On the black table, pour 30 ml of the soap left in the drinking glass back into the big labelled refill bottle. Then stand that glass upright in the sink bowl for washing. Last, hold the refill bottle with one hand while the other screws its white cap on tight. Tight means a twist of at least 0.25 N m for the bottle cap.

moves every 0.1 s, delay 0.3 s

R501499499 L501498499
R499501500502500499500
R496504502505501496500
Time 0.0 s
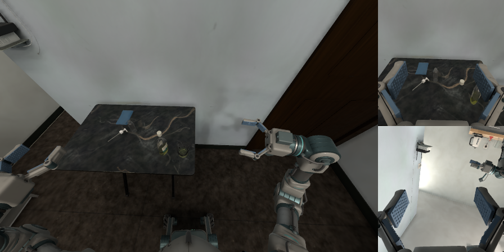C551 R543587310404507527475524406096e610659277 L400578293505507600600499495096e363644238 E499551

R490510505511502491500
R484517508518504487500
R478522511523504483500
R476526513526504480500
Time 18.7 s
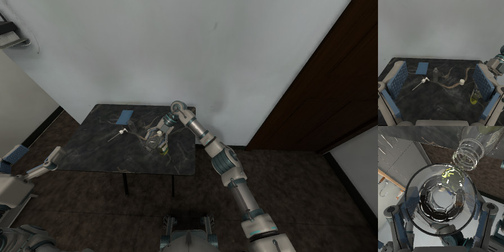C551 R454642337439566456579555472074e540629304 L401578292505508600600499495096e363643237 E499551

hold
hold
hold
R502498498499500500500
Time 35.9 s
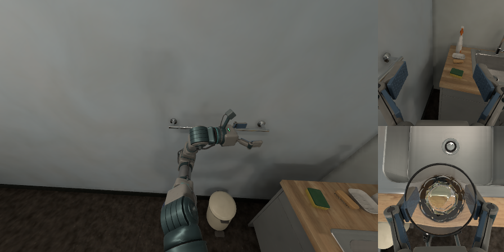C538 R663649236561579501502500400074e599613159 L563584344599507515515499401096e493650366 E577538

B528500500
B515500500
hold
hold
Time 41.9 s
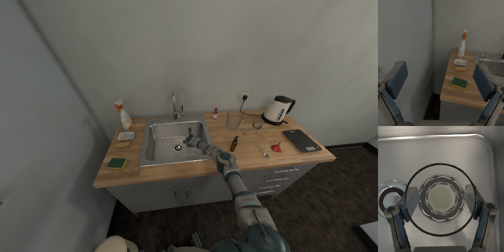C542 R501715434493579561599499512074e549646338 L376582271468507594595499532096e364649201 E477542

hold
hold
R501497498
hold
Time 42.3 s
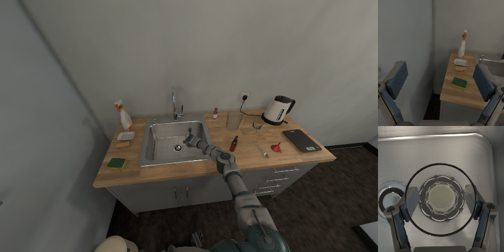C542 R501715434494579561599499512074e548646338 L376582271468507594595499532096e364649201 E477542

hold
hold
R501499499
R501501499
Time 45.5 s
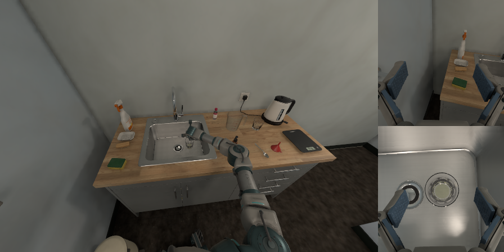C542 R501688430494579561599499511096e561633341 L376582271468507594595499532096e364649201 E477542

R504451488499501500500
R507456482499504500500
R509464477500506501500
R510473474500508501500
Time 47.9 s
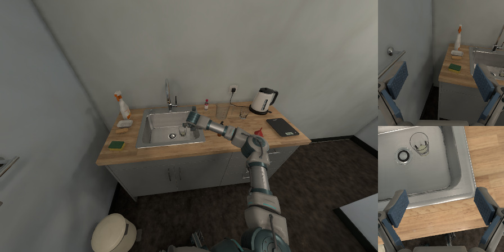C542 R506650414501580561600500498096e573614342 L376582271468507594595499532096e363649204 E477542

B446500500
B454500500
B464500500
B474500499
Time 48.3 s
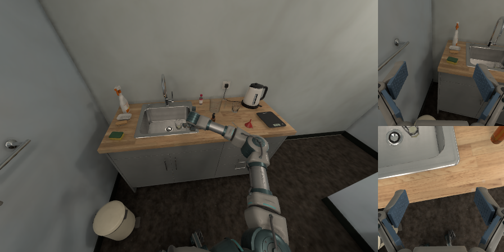C542 R506650414501579561600500498096e573614342 L375582271468507594595499532096e363649204 E477542

B484500499
hold
B498497498
B498492493
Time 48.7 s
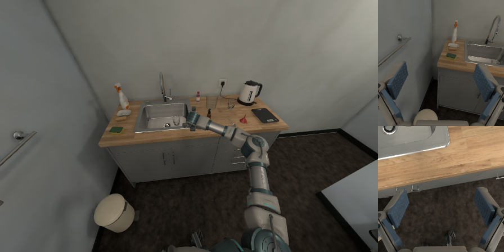C542 R506650415501579561600500498096e573614341 L375582272468507594595499532096e364649203 E477542

B495487488
B493482484
B490477480
B488472475
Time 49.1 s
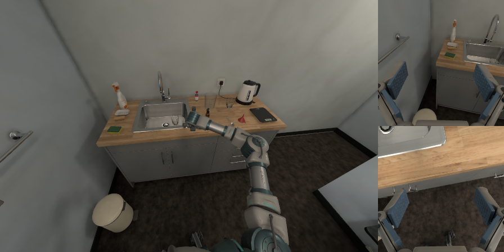C542 R507651414501580561600500498096e575614339 L376583271468508594595499532096e366648200 E477542

B486468471
B485465467
B483461463
B480457459
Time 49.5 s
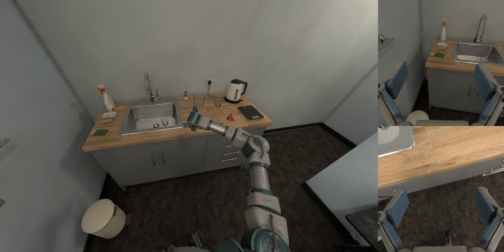C542 R508650415501579561600500498096e574614340 L377582272468507594595499532096e364647199 E477542

B478453456
B477449453
B476446450
B474443447
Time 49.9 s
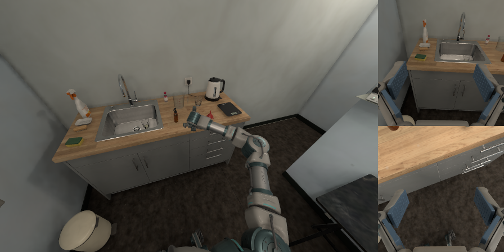C542 R507651414501580561600500498096e572614340 L377582271468508594595499532096e363648198 E477542

B473441444
B472439442
B470437441
B469435439
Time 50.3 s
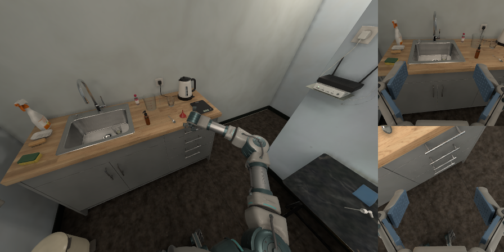C542 R507651414501580561600500498096e570614340 L377582271468508594595499532096e362648198 E477542

B469434438
B469433437
B468432436
B468432436
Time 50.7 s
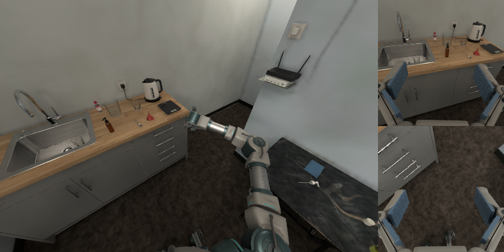C542 R507650414501580561600500498096e569614340 L376582271468507594595499532096e362648197 E477542

B468432436
B468433436
B468433437
B469434438
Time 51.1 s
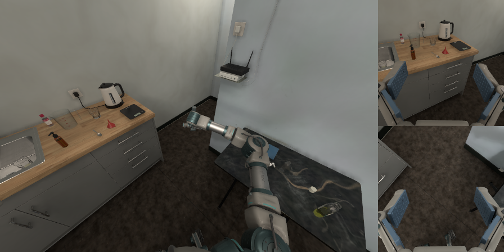C542 R506651414501580561600500499096e568614340 L376582271468507594595499532096e361648197 E477542

B470436440
B471438441
B472440443
B473442445
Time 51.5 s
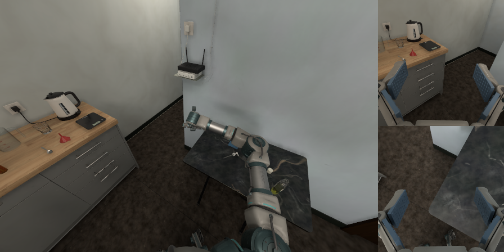C542 R506650414500580561600501499096e568614340 L376582271468508594595499532096e361649197 E477542

B474444448
B476447451
B478451454
B480454457
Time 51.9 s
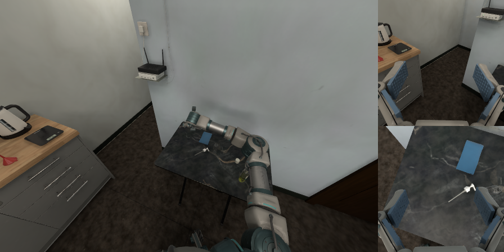C542 R506651414500580561600501499096e568614340 L375582271468507594595499532096e361649198 E477542

B481458461
B483462465
B485466468
B487470472
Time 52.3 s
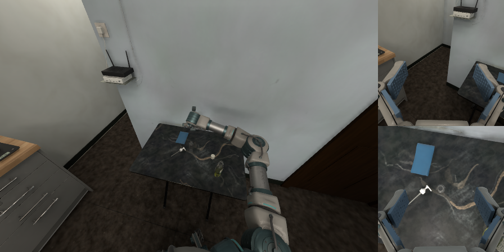C542 R505651414500580561600501499096e569614339 L375582271468507594595499532096e361649198 E477542

B489475477
B491480481
B494484485
B496489490
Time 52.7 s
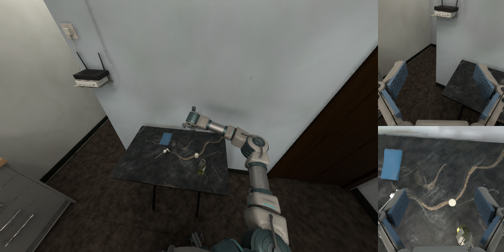C542 R505651414500580561600501499096e570614339 L375582271468507594595499532096e362649199 E477542

B498494495
hold
hold
hold
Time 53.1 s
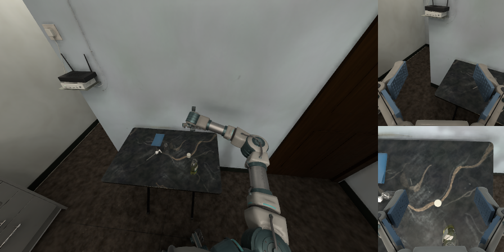C542 R505651414500580561600501499096e572614339 L375582271468507594595499532096e362649200 E477542

hold
hold
hold
L503499505501501496500
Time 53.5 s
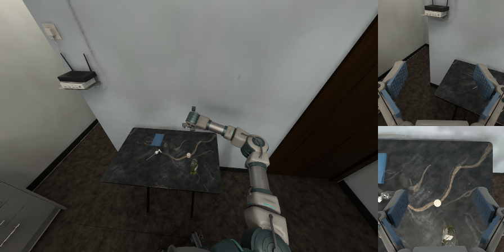C542 R506650414501579561600500499096e574614339 L375582271468507594595499532096e364649201 E477542

R501500499499501501500 L504500512501502491500
R500502499 L505502523502504483500
R500504499499501502500 L506503533503505476500
R500506498498502502500 L508505541503506470500e496494511
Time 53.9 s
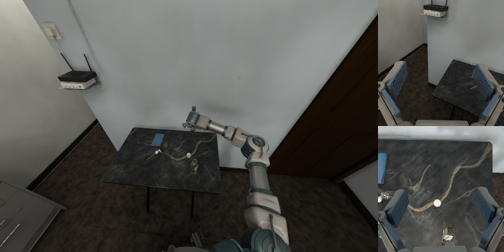C542 R506650414501580561600500498096e574614339 L376582273469508595595495531096e364648201 E477542

R501507498497503503500 L511507545504507467500e498498520
R500508498496503503500 L514510545503507465500e500504528
R500510498496504504500 L516513543501507465500e502509534
R499511497496505504500 L519516540500506465500e506514538
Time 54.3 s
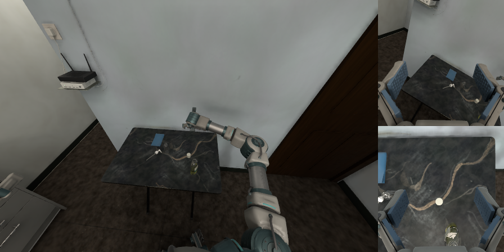C542 R505653414500581558600503496096e574615339 L378584288481514597588459523096e363645203 E477542

R499512497495505504500 L521518539498506465500
R499513496494505505500 L524521536497505466500
R499516496494506505500 L527524534496504467500
R498516496494507505500 L529527532494504469500
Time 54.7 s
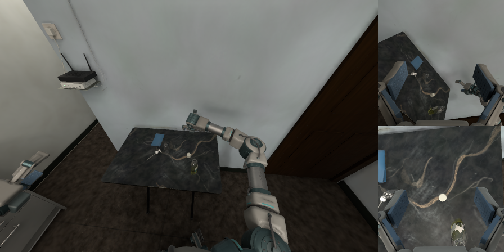C542 R505658413499585553599508489096e573617339 L386591307499519598558420516096e364648216 E477542

R498516496494507505500 L531529531493504471500
R499516496493507505500 L532531529492503472500
R499515496493507504500 L533531526491502473500
R498516496494507504500 L534532523491502475500
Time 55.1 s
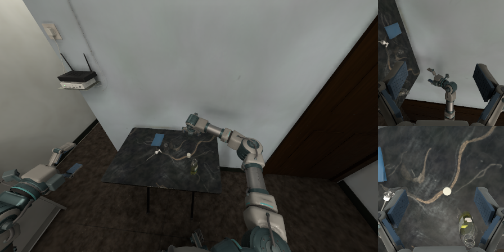C542 R504665411498589545597514478096e571620340 L397602322516523596516403521096e370657231 E477542

R498515496494507504500 L535534520491502477500
R499516496493507503500 L535534518490502478500
R499515496493507503462 L535535517489501479500
R498515495494507503500 L535535516490501480500
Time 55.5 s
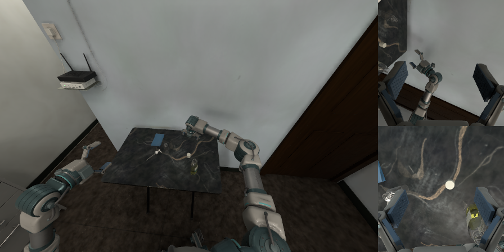C542 R502673410496593537593517467096e569624340 L412617334529527592479408534096e379667241 E477542

R498516495494508502500 L536535515490501481500
R499515495494508502500 L536536513489501482500
R498515495493507501500 L535536511489500484500
R498515496493507501500 L536537510490500485500
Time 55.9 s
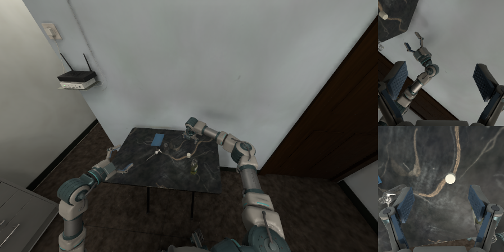C542 R502680409496596528588517455073e566627340 L427632341540530587453425548096e391678246 E477542

R498515496494508501500 L536537509490500486500
R498516495494508501500 L535536508490500486500
R499516494494508500500 L535537508489500487500
R498515494495507500500 L536537507490500488500
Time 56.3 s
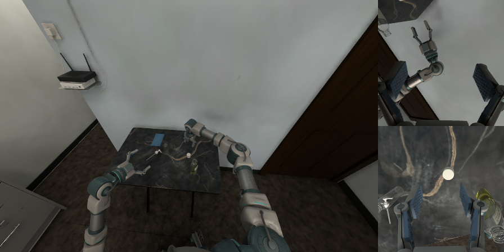C542 R501688407496598518582513444058e561630341 L443649347548533581438447558096e405688247 E477542

R499514495495507500500 L536537506492500490500
R499514495495506500500 L536538504493500491500
R499512496496505499500 L536538503493499493500
R498510496497505499500 L536538503493499494500
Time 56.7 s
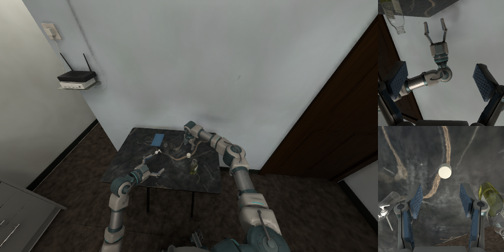C542 R500695406498599510575508434058e556634340 L458665351555536576430469565096e418695246 E477542

R499509496497504499500 L536538503494500494500
R499508496497503499500 L536537503494500494500
R499506496498503500500 L535537502494499494500
R499504496499503500500 L532534502494499494500e520503497
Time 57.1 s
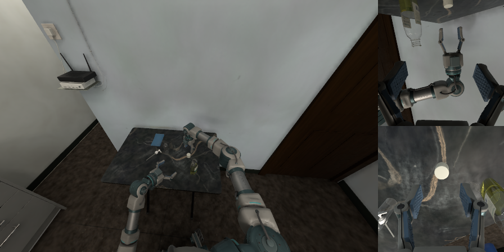C542 R499701405499600504569503428058e551636340 L474682353558537572427484567096e431700243 E477542

R500503497 L527529501495500495500
R499501497499501499500 L519520501497500497500
R499500498 L511512500498500498500
L505504499
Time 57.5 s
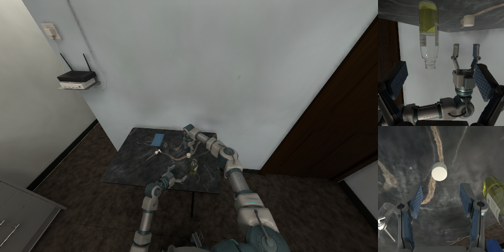C542 R499705404499600501566501425058e548638340 L489697355561538569426496567096e442702240 E477542

hold
hold
hold
hold
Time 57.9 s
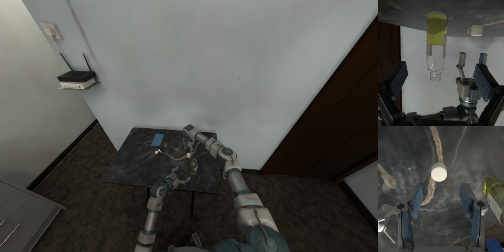C542 R499705404500600500565500424058e547638339 L494702355563538568426500568096e446702240 E477542

hold
R499498497 L499497498
R498498497
L499498498
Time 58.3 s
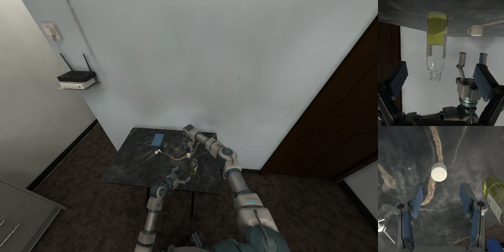C542 R499705404500600500565500424058e546638339 L494702355563538568426500568096e446702240 E477542

hold
hold
R500500498 L502498501
R500503499 L506499503
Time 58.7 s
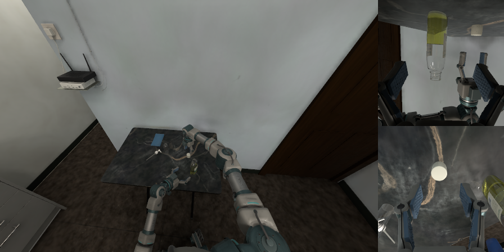C542 R498705403500600500565500424058e546638339 L494702355563538568426500568096e445702240 E477542

R500508500 L512500507
R500512500 L517500511500499500478
R500516500 L521501515
R501518501 L522502518
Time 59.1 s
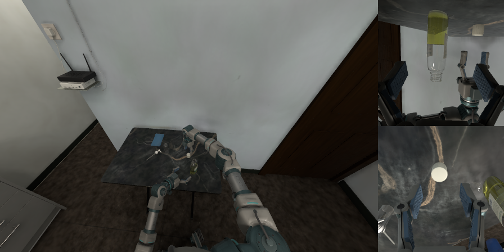C542 R498707404500600500565500424058e546639339 L495702356563538568426500568096e446702241 E477542

R500518500 L521502520e507488523
R500517499 L519500520e498487525
R500514498 L515500517e499487522
R500511497 L512500513e503489517
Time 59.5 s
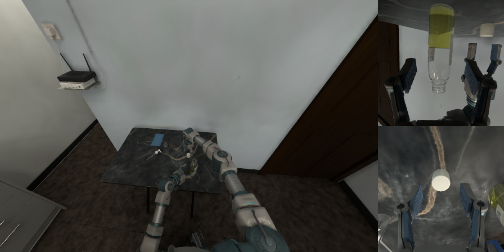C542 R499715405500600500565500424058e541642338 L505703364562538568426500567074e452699247 E477542

R500507496 L509500508e502491513
R500503497 L505499505e498494510
R500499497 L501498502e497496507
hold
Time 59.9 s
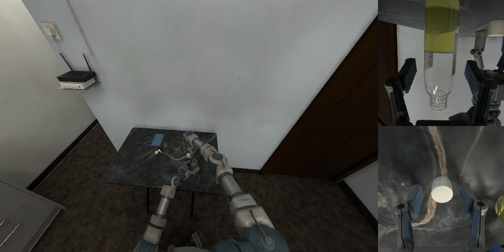C542 R499722405500600499565499424058e536645336 L512704371562539568426500567074e453694255 E477542

R501497497
R501497497500500501460 L500497499501500500465
R500497497500500501460
R501498496501500500460
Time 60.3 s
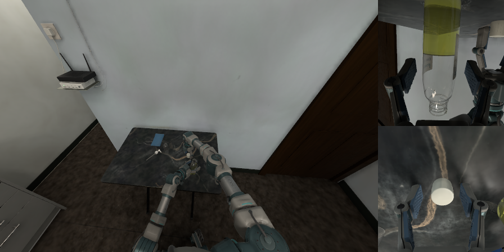C542 R498723405500600500566500424058e534646336 L512705372562539568426500567074e452693257 E477542

R501497496501500499460 L500498498
R501497497500500500467
hold
hold
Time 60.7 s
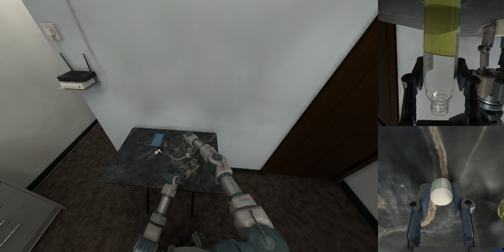C542 R499723405500600500565500424031e535646336 L512705372562538569426499567044e452693257 E477542

hold
hold
hold
R501497496
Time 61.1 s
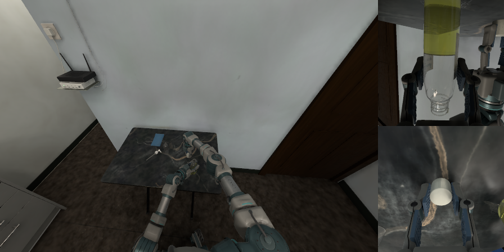C542 R498723405499600500566500425031e534646336 L513705372562538569426499567044e452693257 E477542

R501497495
R501497495
hold
hold
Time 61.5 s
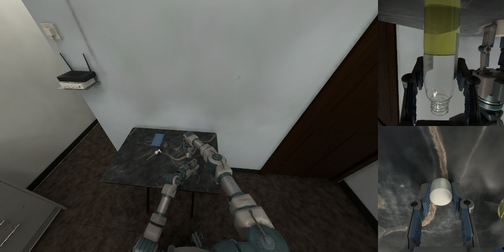C542 R499722405499600500566500424031e535646336 L513705372562538569426499567044e452693257 E477542

R500491497500499500500
R500483497500497500500
R501471497500495500500
R500462496500493500500
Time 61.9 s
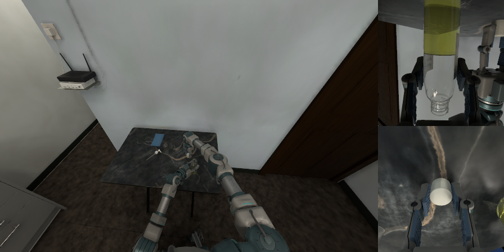C542 R499722404499600500566500425031e536646336 L512705372562538569426499567044e452693257 E477542

R500452497500491499500
R500447497500490499500
R500446497500489500500
R500449496499488500500
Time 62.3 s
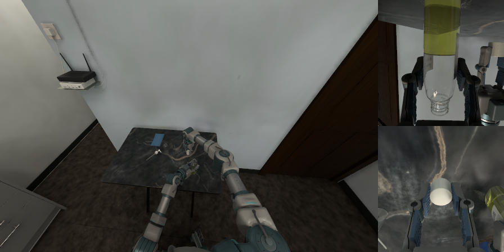C542 R499710404500600500572500430031e543641338 L512705372562538569426499567044e452693257 E477542

R501456492499484500500
R503465488500479500500
R505475483500473500500
R506483480500469500500
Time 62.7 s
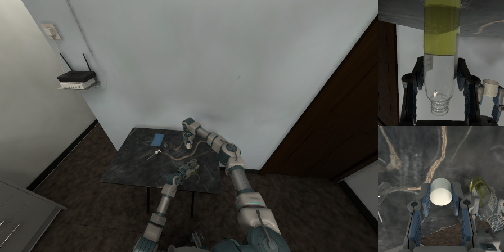C542 R499688404500600500583500444031e549631341 L512705372562538569426499567044e452693257 E477542

R506487478500468500500
R506489477499467500500
R507492475499466499500
R507495474499466499500
